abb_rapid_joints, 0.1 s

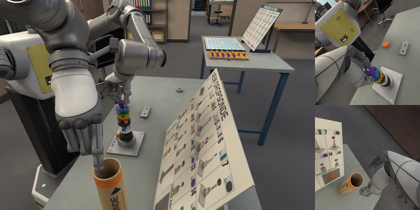R joints 125 67 -124 76 -86 70 -107, 711 -384 312, 0 0 -100, 70 -71 0, 48, tips 11 7 134, 16 95 135, 7 47 80, -11 43 71. L joints 116 14 -119 55 -23 104 25, 541 -77 209, 0 1 -100, 94 -34 0, 34, tips 15 -26 134, 26 -76 135, 7 -76 135, -11 -43 67. Torso joints 596. Base. Camera 933 -574 566, -38 77 -52, 90 43 -1
T_ROB_R: MoveAbsJ [125.2,66.7,-124.2,76.0,-86.4,69.7,-107.0], vmax, fine, tool0;
T_ROB_R: g_MoveTo 48.3;
T_ROB_R: Set_thumb [11.4,6.8,134.3];
T_ROB_R: Set_index [15.8,95.3,135.4];
T_ROB_R: Set_middle [6.9,47.4,79.9];
T_ROB_R: Set_ring [-10.7,43.1,70.9];
T_ROB_L: MoveAbsJ [116.5,13.6,-119.2,54.9,-23.5,103.8,25.4], vmax, fine, tool0;
T_ROB_L: g_MoveTo 33.6;
T_ROB_L: Set_thumb [14.6,-26.0,133.5];
T_ROB_L: Set_index [25.8,-75.9,135.1];
T_ROB_L: Set_middle [6.8,-75.7,134.6];
T_ROB_L: Set_ring [-10.6,-43.4,66.7];
Set_torso [596.1];
Set_base [0.0,0.0,0.0];

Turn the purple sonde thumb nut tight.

T_ROB_R: MoveAbsJ [125.2,66.6,-124.2,76.0,-86.4,69.7,-107.0], vmax, fine, tool0;
T_ROB_R: g_MoveTo 47.9;
T_ROB_R: Set_thumb [11.0,6.9,134.3];
T_ROB_R: Set_index [15.9,94.8,135.3];
T_ROB_R: Set_middle [6.2,47.4,79.7];
T_ROB_R: Set_ring [-10.7,43.1,71.0];
T_ROB_L: MoveAbsJ [115.6,16.5,-118.9,57.6,-19.3,99.2,34.9], vmax, fine, tool0;
T_ROB_L: g_MoveTo 34.7;
T_ROB_L: Set_thumb [14.3,-25.4,133.4];
T_ROB_L: Set_index [25.6,-77.0,135.1];
T_ROB_L: Set_middle [6.8,-76.0,134.7];
T_ROB_L: Set_ring [-10.6,-43.5,70.6];
